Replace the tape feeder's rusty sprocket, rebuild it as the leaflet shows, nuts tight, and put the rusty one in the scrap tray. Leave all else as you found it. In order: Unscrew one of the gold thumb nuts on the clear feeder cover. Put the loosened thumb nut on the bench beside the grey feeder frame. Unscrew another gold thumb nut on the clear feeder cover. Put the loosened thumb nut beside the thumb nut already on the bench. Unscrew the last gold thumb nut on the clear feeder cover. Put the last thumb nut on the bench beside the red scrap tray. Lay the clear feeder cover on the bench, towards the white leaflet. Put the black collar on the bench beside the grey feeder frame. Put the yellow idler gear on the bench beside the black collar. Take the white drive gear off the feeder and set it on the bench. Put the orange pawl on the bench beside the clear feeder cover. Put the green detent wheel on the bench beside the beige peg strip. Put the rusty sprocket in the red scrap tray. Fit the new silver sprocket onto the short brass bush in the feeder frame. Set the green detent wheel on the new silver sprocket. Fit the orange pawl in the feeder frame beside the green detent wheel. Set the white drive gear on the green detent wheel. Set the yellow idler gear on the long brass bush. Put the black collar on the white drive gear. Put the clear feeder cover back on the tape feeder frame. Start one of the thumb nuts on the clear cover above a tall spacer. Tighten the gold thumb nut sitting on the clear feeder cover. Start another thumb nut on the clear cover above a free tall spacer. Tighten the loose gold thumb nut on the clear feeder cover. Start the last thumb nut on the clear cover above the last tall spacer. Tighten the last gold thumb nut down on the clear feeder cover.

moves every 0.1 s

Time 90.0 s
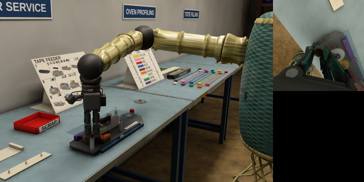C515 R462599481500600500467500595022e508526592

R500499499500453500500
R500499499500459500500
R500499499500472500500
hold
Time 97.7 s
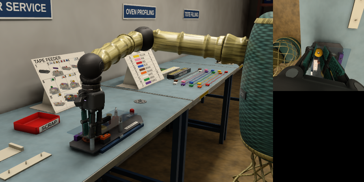C515 R462598481500600500425500566022e508527593

R501500500500534500509e500500500
R500500500500544500500
R500500500500548500500
R500499499500550500500e499498497
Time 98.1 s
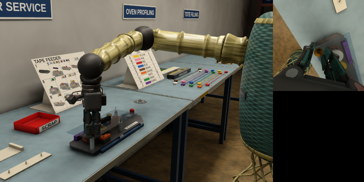C515 R462598481500600500477500597031e508526593

R500500499500551500500
R500500500500551500500
R500499500500551500500
R500499499500551500500e500498500
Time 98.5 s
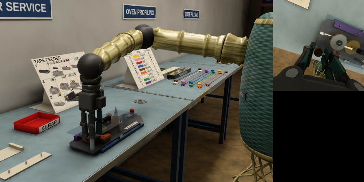C515 R462598481500600500552500586031e508524592

R500500499500551500500
R500501500500550500500
R500499500500550500500
R501499500500551500500e501496501
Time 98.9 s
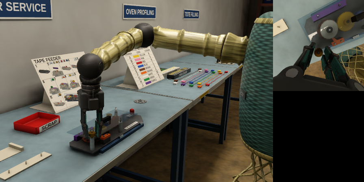C515 R462598481500600500597500525031e508522592

R501500500500551500500
R500500500500551500500
R500499500500551500500e500496499
R500499500500551500500
